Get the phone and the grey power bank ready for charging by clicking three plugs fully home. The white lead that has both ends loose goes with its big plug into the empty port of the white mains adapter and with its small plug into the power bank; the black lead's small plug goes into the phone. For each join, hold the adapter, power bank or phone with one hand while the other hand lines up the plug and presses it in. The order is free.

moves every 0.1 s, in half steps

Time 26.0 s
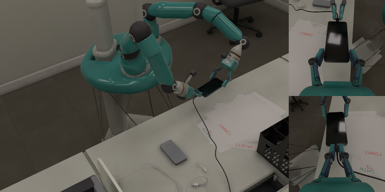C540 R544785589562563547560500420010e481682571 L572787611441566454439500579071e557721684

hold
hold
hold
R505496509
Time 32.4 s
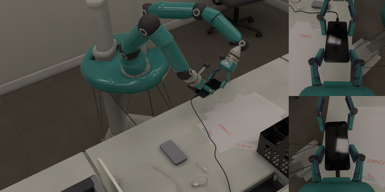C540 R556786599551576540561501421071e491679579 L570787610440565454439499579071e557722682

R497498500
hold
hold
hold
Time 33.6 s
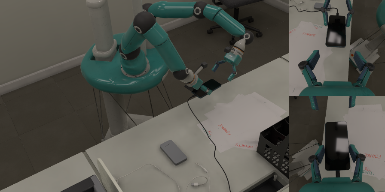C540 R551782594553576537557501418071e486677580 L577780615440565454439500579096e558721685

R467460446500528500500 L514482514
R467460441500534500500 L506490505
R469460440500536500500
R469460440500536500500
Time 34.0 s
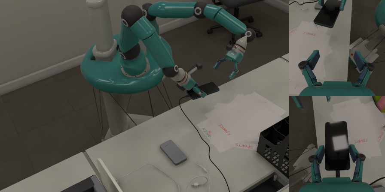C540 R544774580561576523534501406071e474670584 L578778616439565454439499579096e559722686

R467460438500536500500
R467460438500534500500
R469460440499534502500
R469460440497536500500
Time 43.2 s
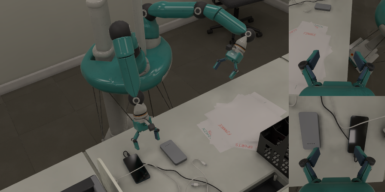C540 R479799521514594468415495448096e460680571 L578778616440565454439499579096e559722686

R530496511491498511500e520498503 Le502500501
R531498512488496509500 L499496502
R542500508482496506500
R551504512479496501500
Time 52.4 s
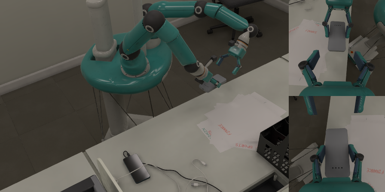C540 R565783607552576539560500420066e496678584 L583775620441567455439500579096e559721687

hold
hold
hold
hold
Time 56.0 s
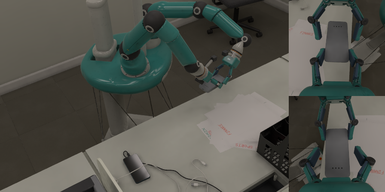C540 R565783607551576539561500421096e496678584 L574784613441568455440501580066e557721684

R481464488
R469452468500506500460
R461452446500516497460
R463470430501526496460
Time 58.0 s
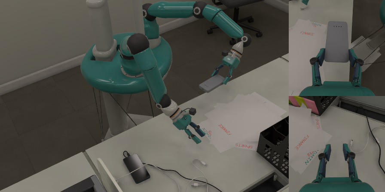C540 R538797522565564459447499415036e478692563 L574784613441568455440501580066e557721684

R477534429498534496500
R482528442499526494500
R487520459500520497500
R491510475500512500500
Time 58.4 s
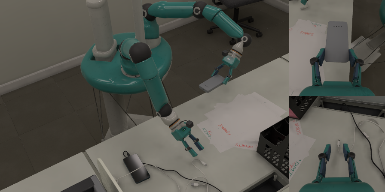C540 R534803511558562447433500426036e479700558 L574784613441568455440501580066e557721684

R497502490498504499500
hold
hold
hold
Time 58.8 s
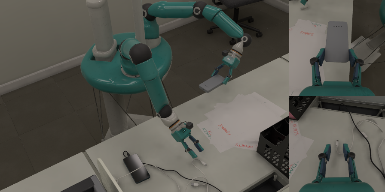C540 R534804510558561446432500426036e479701558 L574784613441568455440501580066e557721684

hold
hold
R502494501
hold
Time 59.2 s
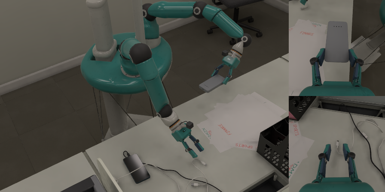C540 R534803510558561446432500426036e480701558 L574784613441568455440501580066e557721684

hold
hold
hold
hold
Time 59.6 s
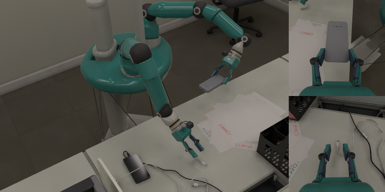C540 R534803510558561446432500426036e480700558 L574784613441568455440501580066e557721684

hold
hold
hold
R505510494498502496492
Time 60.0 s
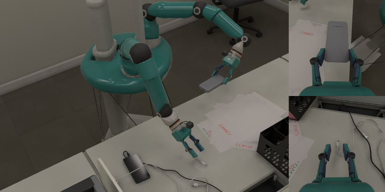C540 R534804510558561446432500427036e480700558 L574784613441568455440501580066e557721684

R511522486493504492500
R512528481492504491500
R511526483492504491500
R510518487495502493500
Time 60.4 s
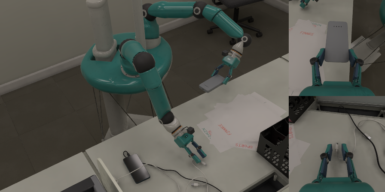C540 R537810507560554442430500428028e482709554 L574784613441568455440501580066e557721684

R506514492
R505512494498500499500
R504510495
R502506497
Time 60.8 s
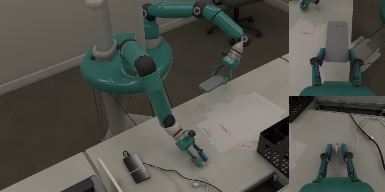C540 R539813505561553441430500428028e484714553 L574784613441568455440501580066e557721684

R500500500
hold
R500500500500500500472
hold
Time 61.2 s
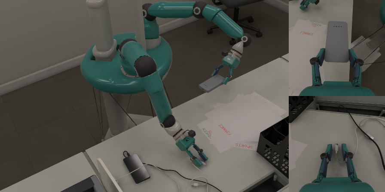C540 R539813505561553441430500428026e484714553 L574784613441568455440501580066e557721684

hold
R499500502
hold
hold
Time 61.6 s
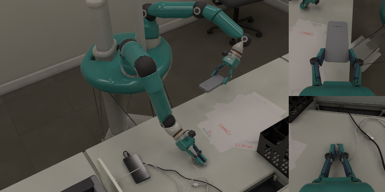C540 R539813505561553441430500429009e484714553 L574784613441568455440501580066e557721684

hold
hold
hold
hold
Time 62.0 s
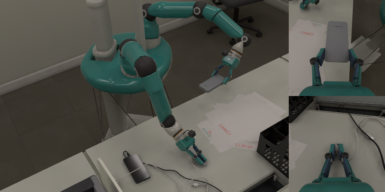C540 R539813505561553441430500429009e484714553 L574784613441568455440501580066e557721684

hold
hold
hold
R494476508 L508508499502498497500
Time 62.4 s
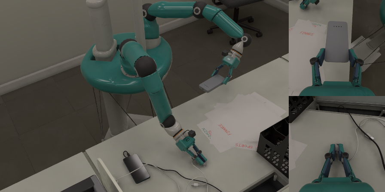C540 R538813505561553441430500429009e484714553 L575784613442568455440501580066e557721684

R489452514 L517520498505494494500
R488432521498494499500 L520524498505492494500
R491430534496488499500 L522524497505490494500
R497452546493478499500 L518522496507492495500
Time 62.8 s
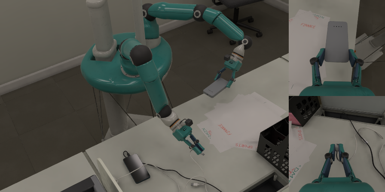C540 R536799511564552444435499424009e480702557 L579791613448573455435500576066e558725683

R505474555488470499500 L514516498504494495500
R508486557487468497500 L508508499
R507490559488468496500
R507490559488466496500 L499496502
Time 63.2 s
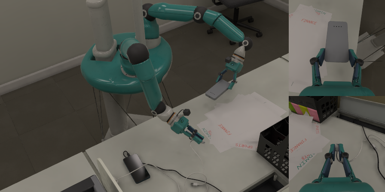C540 R538797524577546456455492411009e477700557 L581793612450574455434500575066e558727683

R508490557488466499500
R507492556488468499500
R508492557487466497500
R507492559487466497500
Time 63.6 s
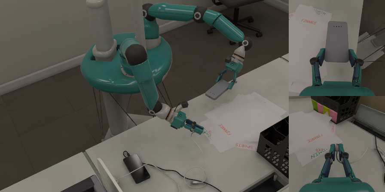C540 R540795537587541473479483404009e475701557 L581793612450574455434500575066e558727683

R507492559488468499500
R507494559488468499500
R507494559487466497500
R505496558487466497500
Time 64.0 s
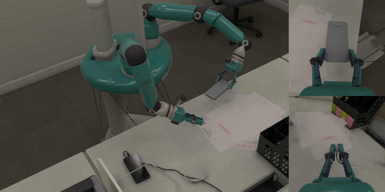C540 R541795550592538492503473404009e474701556 L581793612450574455434500575066e558727683

R505496558488468499500
R507496559488468499500
R507498559488466499500
R505500558490466497500
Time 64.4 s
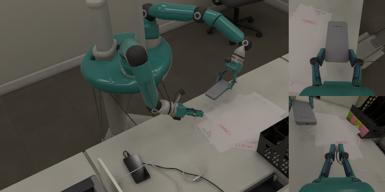C540 R543795563592537512526465410009e476702556 L581793612450574455434500575066e558727683

R505498558487468497500
R505498558487468497500
R505500558488468499500
R505502555488468499500
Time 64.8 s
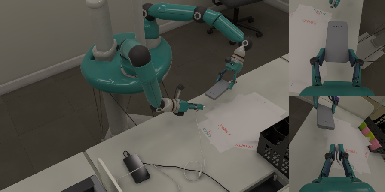C540 R544795576587538531546456423009e478702556 L581793612450574455434500575066e558727683

R506500551491472498500
R515498545493480499500
R523496541496488499500
R527494534
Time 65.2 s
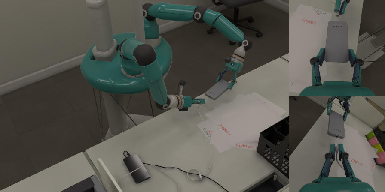C540 R548795586583539540555452432009e484702558 L581793612450574455434500575066e558727683

R524494524
R513496513
hold
R500496500500500500500
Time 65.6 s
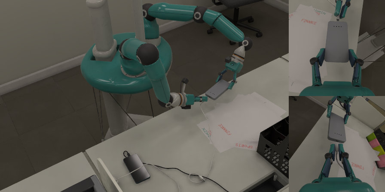C540 R551795588583539540555452432009e487702559 L581793612450574455434500575066e558727683

hold
hold
hold
hold
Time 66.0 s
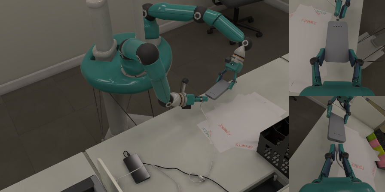C540 R551795588583539540555452432009e487702559 L581793612450574455434500575066e558727683

hold
hold
hold
hold
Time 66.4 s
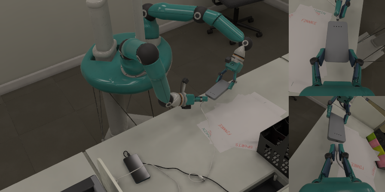C540 R551795588583539540555452432009e487702559 L581793612450574455434500575066e558727683

hold
R500496503500496500500
R503496505499494502500
R506496505499494502500
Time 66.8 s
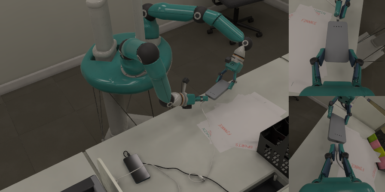C540 R552795589582540542558452434009e487702559 L581793612450574455434500575066e558727683

R507496508500494500500
R507496508
R508496509
R510496510
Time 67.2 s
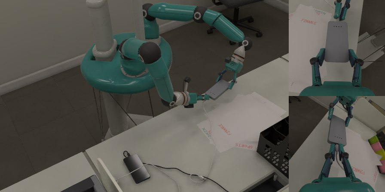C540 R554794591581539544559452435009e489701560 L581793612450574455434500575066e558727683

R510496510
R510494510
R511494511
R512494514
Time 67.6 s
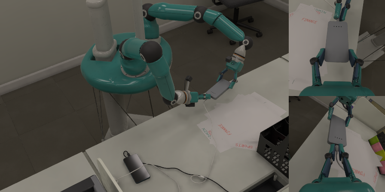C540 R555794592581540543559452435009e491701561 L582793613451575455433500574066e558727683

R515494517
R516494518
R516494518
R514494518
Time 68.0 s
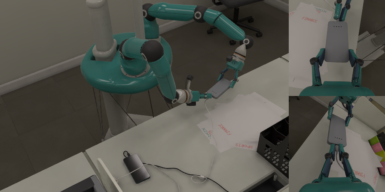C540 R557794593581541542559452435009e492700562 L583792614451575456433500574066e558727684

hold
hold
hold
R505496509
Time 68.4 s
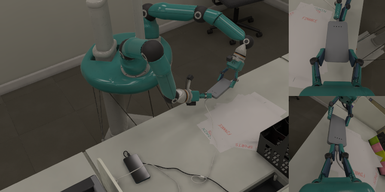C540 R557794593581541542559452434009e492700562 L583792614451575456433500574066e558727684

R499496504
R494496501
R494496498
R491498495
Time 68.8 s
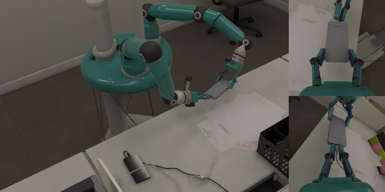C540 R555794591581540543559452435009e490701561 L581793613450574455433500575066e558727683

R489498494
R492498497
L499496502500500500500
hold
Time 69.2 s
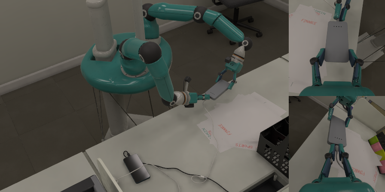C540 R554794591581539544559452435009e490701560 L581793612450574455433500575066e558727683

hold
hold
hold
hold
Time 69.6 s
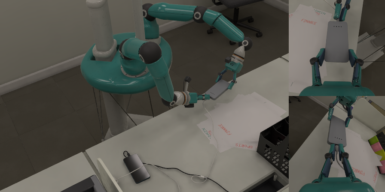C540 R554794591581539544559452435009e490701560 L581793612450574455433500575066e558727683

hold
hold
R497498500500500500510
hold
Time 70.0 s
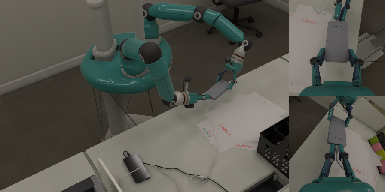C540 R554794591581539544559452435009e490702560 L581793612450574456433500575066e558727683

hold
hold
R497494500
R493484502
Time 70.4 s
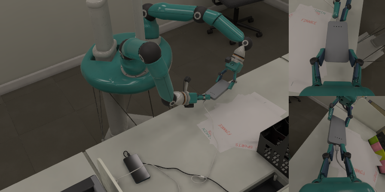C540 R554794591581539544559452435020e489701560 L581793612450574456433500575066e558727683

R486472504500500500540
R485466506500500503540
R491468508501500506540
R501478508503500510540
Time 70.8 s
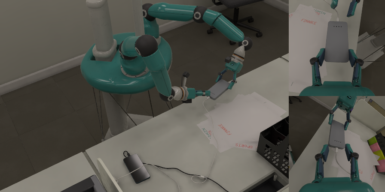C540 R551788592580541544560454434049e486694563 L581793612450574456433500575066e558727683

R509486507504502511540 L500496500
R514492508504502511533
R514492508503502512500
R514492508504502514500
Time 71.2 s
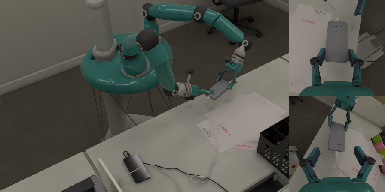C540 R555786594576548544563463432096e488690567 L581793612450574456433500575066e558727683

R514492508504502514500
R514492508503502512500
R514492508503502512500
R514494508506502512500
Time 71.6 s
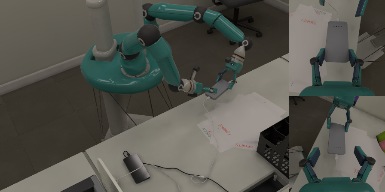C540 R558785595571554545565471430096e490687571 L581793612450574456433500575066e558727683

R514494508504502511500
R513492510503502512500
R512492507503502512500
R512492507503502510500
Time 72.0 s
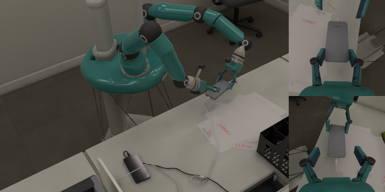C540 R561784597567559545567479428096e491685574 L581793612450574456433500575066e558727683

R511494509503502510500
R509494507504502511500
R511492506503500510500
R511492506503500510500
